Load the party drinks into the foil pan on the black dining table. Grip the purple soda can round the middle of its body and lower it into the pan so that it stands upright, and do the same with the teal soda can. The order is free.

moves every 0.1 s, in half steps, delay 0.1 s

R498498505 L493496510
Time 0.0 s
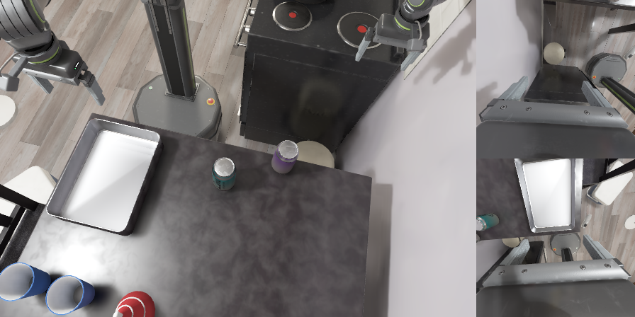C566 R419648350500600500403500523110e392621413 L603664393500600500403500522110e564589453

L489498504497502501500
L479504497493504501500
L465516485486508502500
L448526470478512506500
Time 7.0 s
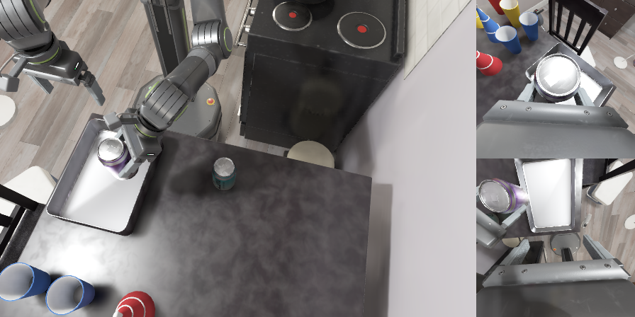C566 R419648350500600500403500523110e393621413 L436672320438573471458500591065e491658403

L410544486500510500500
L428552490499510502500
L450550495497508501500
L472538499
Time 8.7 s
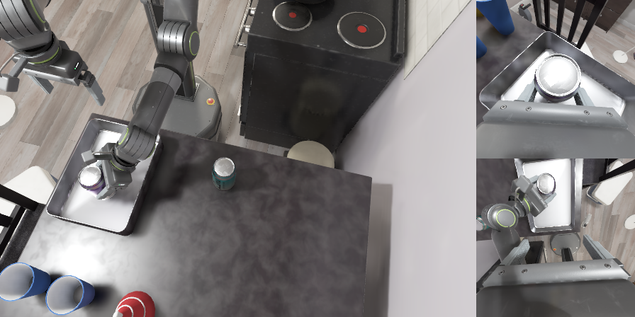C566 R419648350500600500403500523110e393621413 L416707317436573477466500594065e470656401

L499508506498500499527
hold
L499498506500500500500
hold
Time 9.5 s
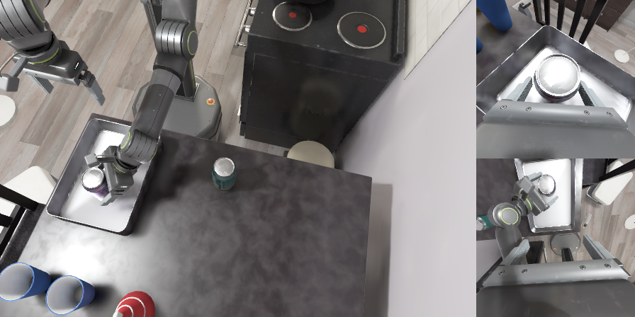C566 R419648350500600500403500523110e393620413 L416710317436573477466500594092e469656401

hold
hold
L499496508
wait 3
L505484509
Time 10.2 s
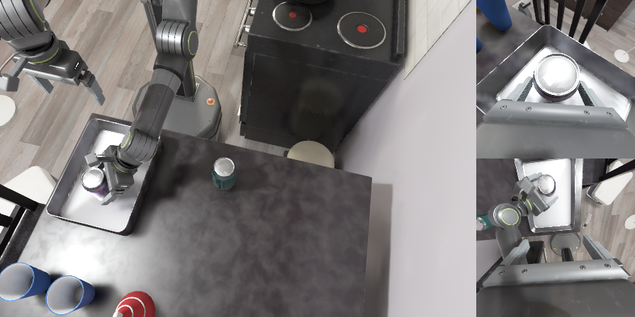C566 R419648350500600500403500523110e393620413 L416710318436573477466500594092e469656401

L515468511
L528446515
L539426520
L545412522
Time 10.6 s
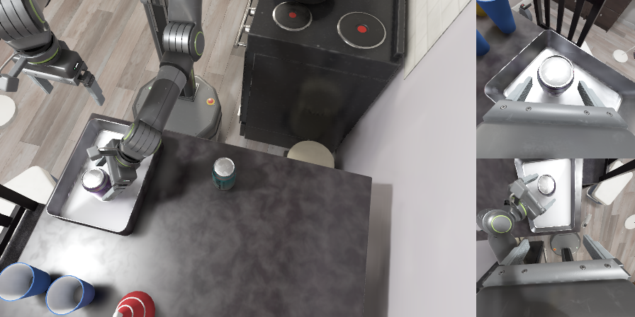C566 R419648350500600500403500523110e393620413 L420702320436573477466500594092e473659404

L549410522500500500518
L563420521
L575436522
L591458523500498500500
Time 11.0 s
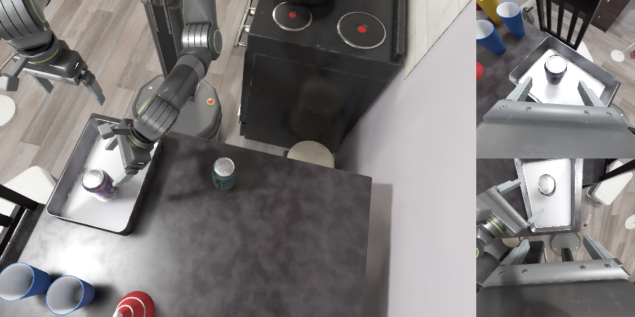C566 R419648350500600500403500523110e393620413 L433684324436573476466501594092e485662406

L600480520501496498500
L603492519
L603496519501498498500
L605498520
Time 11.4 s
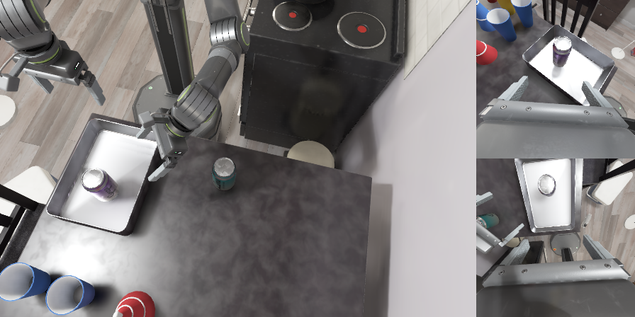C566 R419648350500600500403500523110e393620413 L456680328438574475464500593110e503661410

L603498519501498498500
L603498519501496498500
L603500519501496498500
L603504519
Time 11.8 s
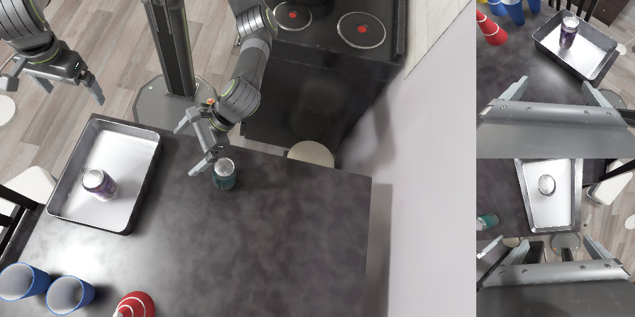C566 R419648350500600500403500523110e393621413 L479680331439575474461500592110e521656416

L603508519501498498500
L602516517501496498500
L598526515501496498500
L586534514
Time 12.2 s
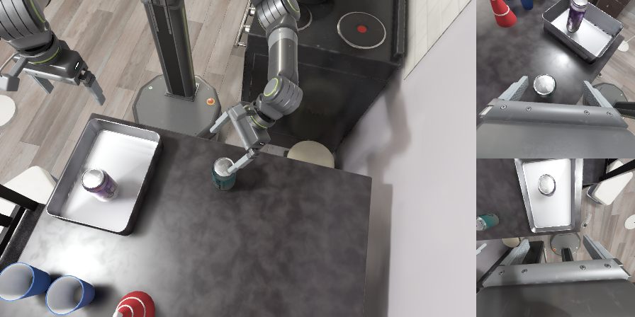C566 R419648350500600500403500523110e393621413 L505684335441576474459500591110e536649423

L569538511501498498500
L547532508
L526522505498498499500
L509510504498498499500
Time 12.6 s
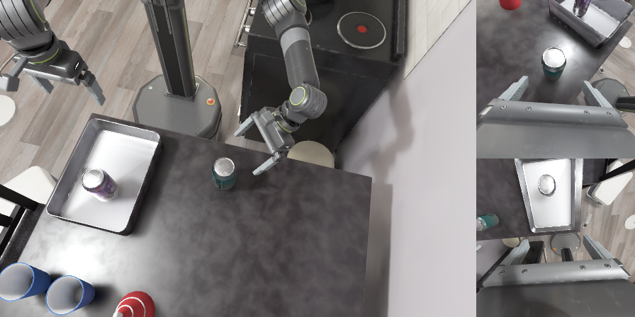C566 R419648350500600500403500523110e393621413 L516691336441576473458500591110e538648424

hold
hold
hold
hold
L497496501
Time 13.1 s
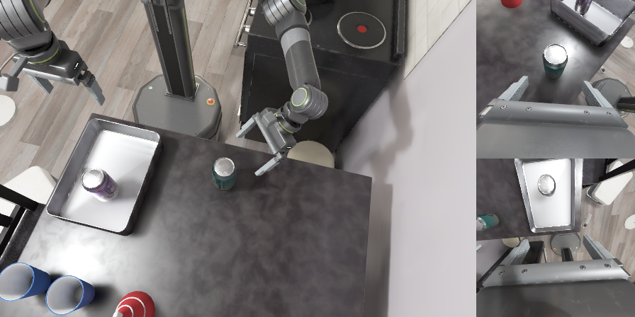C566 R419648350500600500403500523110e393621413 L517692336441576473458500591110e538648425

L496496500
hold
hold
hold
L490504498
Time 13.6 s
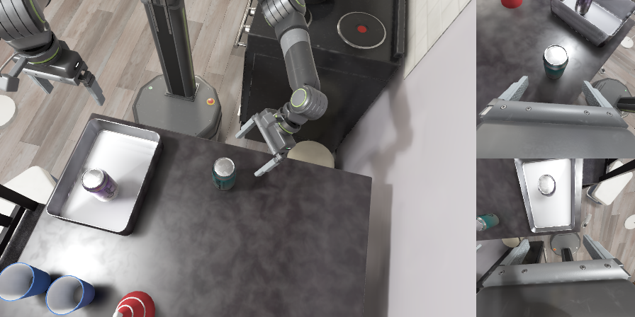C566 R419648350500600500403500523110e393621413 L516692336441576473458500591110e537648424

L478516490
L460532482501500498500
L448544475
L447552477
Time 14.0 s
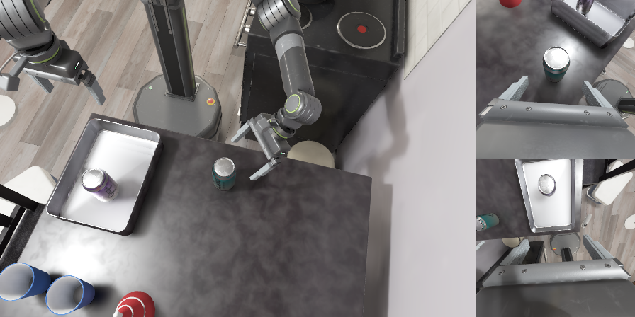C566 R419648350500600500403500523110e393621413 L512696333442577473458500591110e533650421

L452552481500498500482
L462542487
L473532492498500499460
L482520496498500499460
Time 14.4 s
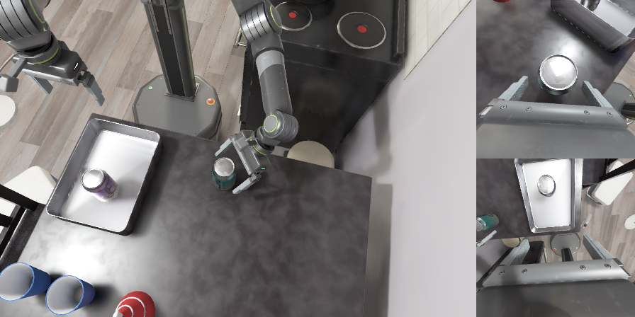C566 R419648349500600500403500523110e393621413 L502708328442577473457499590110e522655415

L487512499500500500462
hold
hold
L498496505
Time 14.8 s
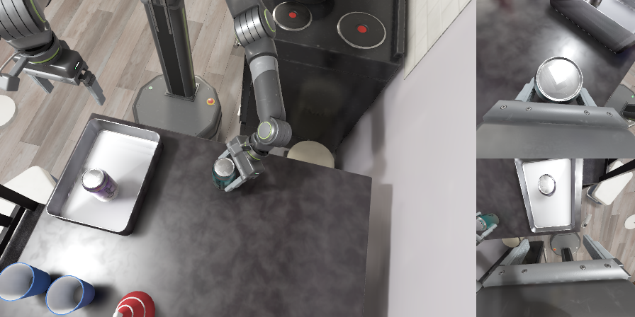C566 R419648350500600500403500523110e393621413 L499711326441576473458500591070e519655413

hold
hold
L498496505501500498492
hold
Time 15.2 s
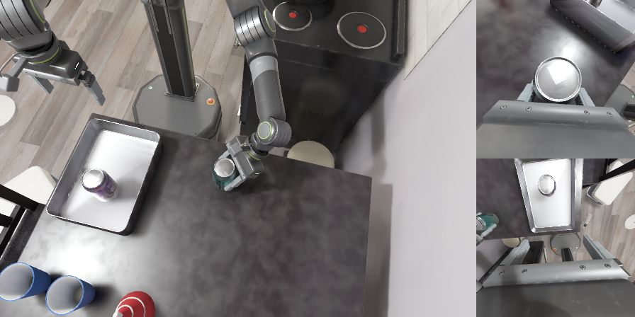C566 R419648350500600500403500523110e393621413 L499711326442577473458500591066e519655413

hold
hold
L498496504500500500500
L498490504
L498480505
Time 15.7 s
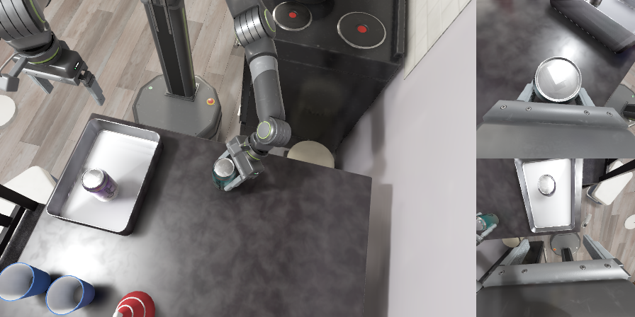C566 R419648350500600500403500523110e393621413 L499711327442577473458500591065e519655414

L491462505
L480442506498502499500
L461426509497508501500
L439420515499514502500
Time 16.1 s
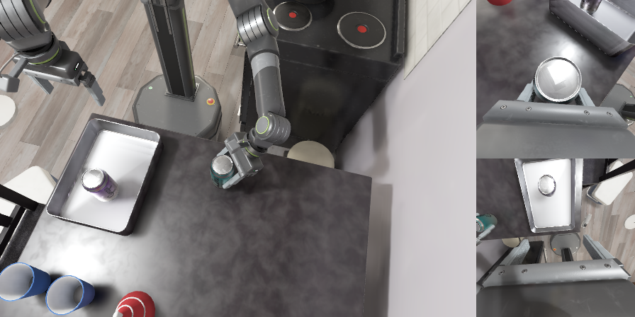C566 R419648349500600500403500523110e393621413 L496703327442577474459500591065e522655416

L421426515500518500500
L408442516500522500500
L398460518499522502500
L393472518499522502500
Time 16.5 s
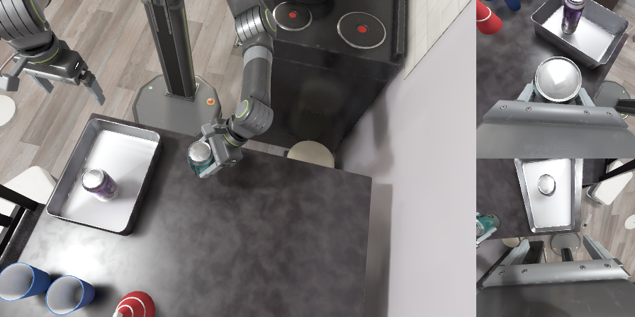C566 R419648350500600500403500523110e393621413 L482691329439577481470500595065e518656414

L393482520499522502500
L393488520500520500500
L394496521500520500500
L395498519499522502500
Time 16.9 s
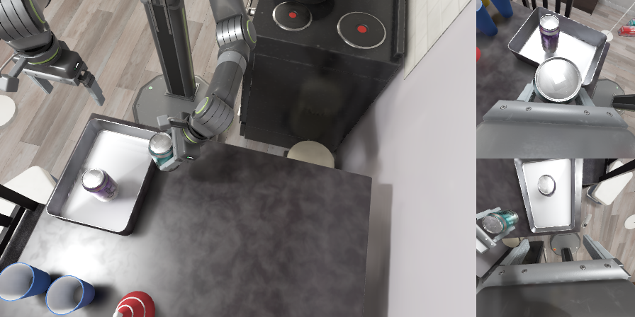C566 R419648350500600500403500523110e393621413 L458687333437577491486500599065e505660410

L402500518499520502500
L415500515500516500500
L437498514500512500500
L460496511500508500500
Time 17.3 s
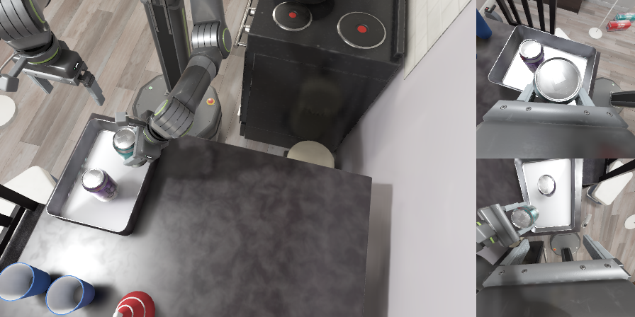C566 R419648350500600500403500523110e393621413 L437688336436577500501500600065e489661406

L479496508500504500500
L491496505499502502500
hold
hold
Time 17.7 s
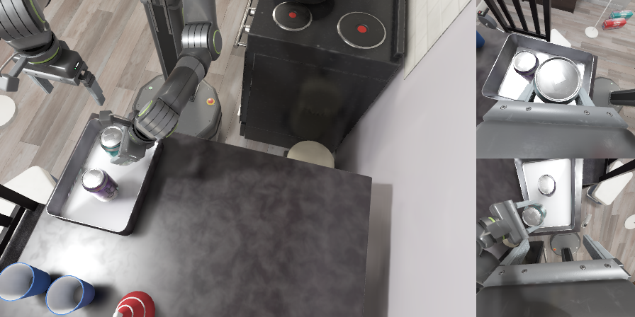C566 R419648350500600500403500523110e393620413 L431688337436576503505500600065e485661405

hold
L498508504
L498522504
L499542506501500498500
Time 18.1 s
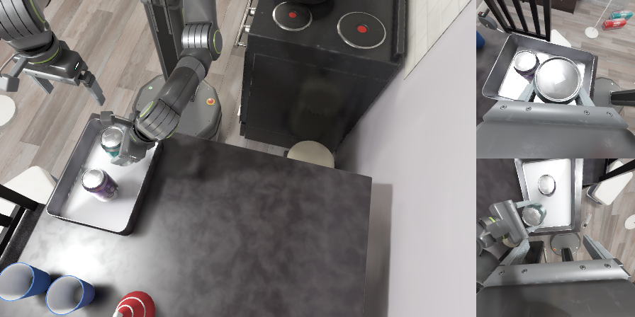C566 R419648350500600500403500523110e393621413 L431689337436576503505500600065e484661406

L500558504
L498562504
L498554504
L500542504
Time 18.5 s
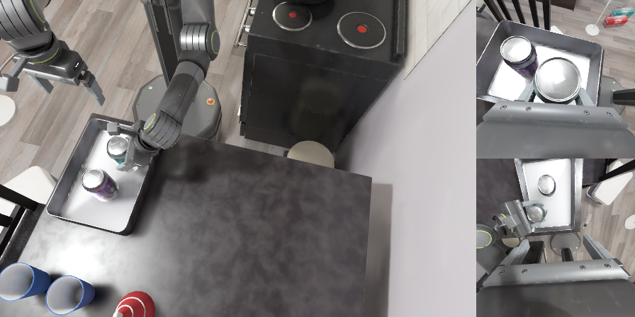C566 R419648350500600500403500523110e393621413 L431702337436577504505500600065e483663407

L500532504
L498520504
L498508505
L498500504
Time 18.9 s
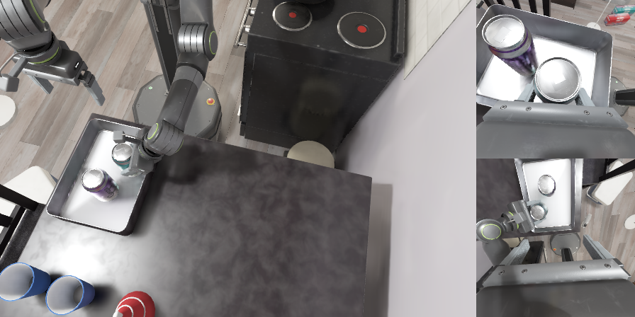C566 R419648350500600500403500523110e393621413 L431710337436577504505500600065e481663407

hold
hold
hold
L500498504500500500527
hold
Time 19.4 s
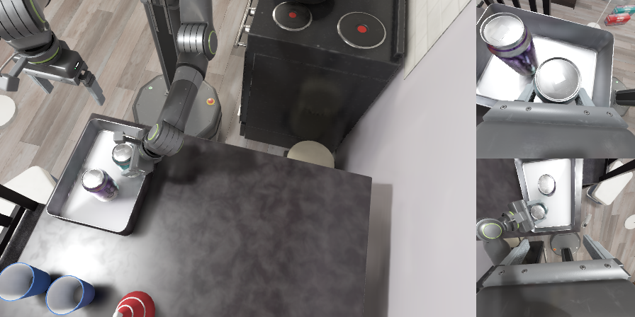C566 R419648350500600500403500523110e393620413 L431710337436577503505500600065e481663407

hold
hold
L498498505
hold
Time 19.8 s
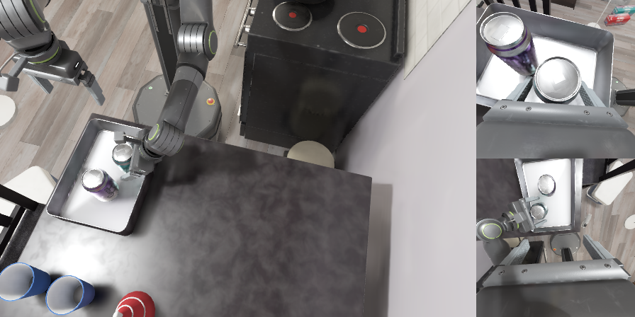C566 R419648350500600500403500523110e393620413 L431711337436577503505500600092e481663407

L503492503
L512482503
L525466502
L541446501
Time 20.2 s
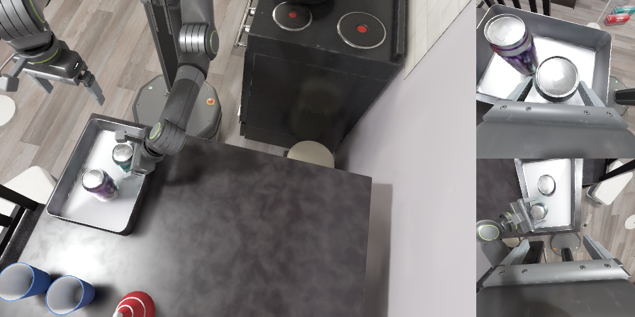C566 R419648350500600500403500523110e393620413 L433708337436577503505500600092e482663408

L555430500
L559420500
L556414501500500500518
L555412500
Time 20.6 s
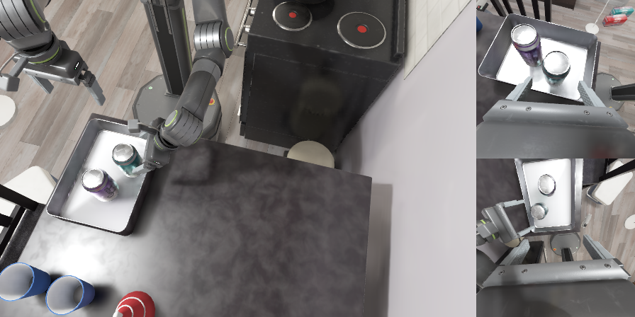C566 R419648350500600500403500523110e393620413 L445693336436577503505500600092e492661407

L548414500
L543422502
L531438503
L521458503
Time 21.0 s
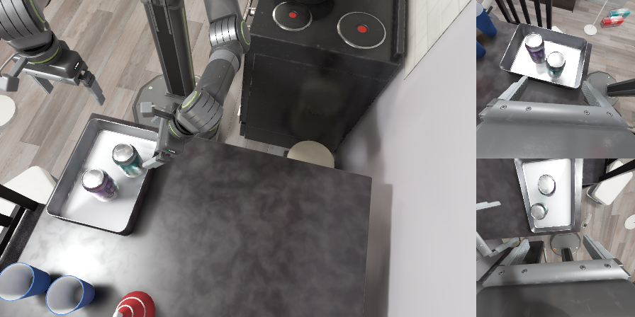C566 R419648350500600500403500523110e393621413 L456676336436577503505500600110e503655404

L510478502
L503490503
hold
hold
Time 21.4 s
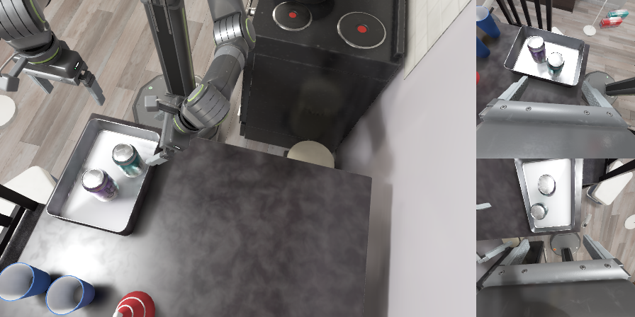C566 R419648350500600500403500523110e393621413 L458672335436577503505500600110e506652403

hold
hold
hold
hold
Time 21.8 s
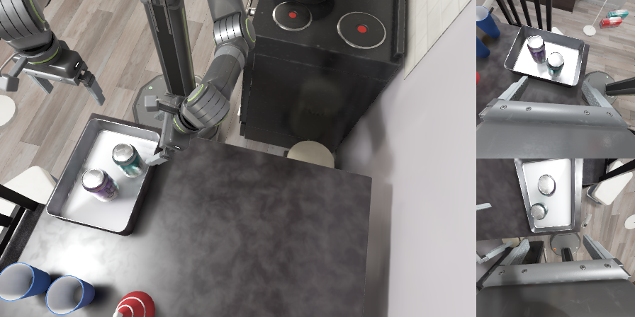C566 R419648350500600500403500523110e393621413 L458672336436577503505500600110e506652403

hold
hold
hold
hold
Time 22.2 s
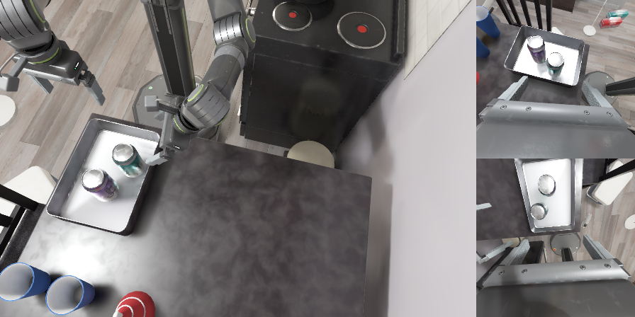C566 R419648350500600500403500523110e393621413 L458672336436577503505500600110e506652403

done
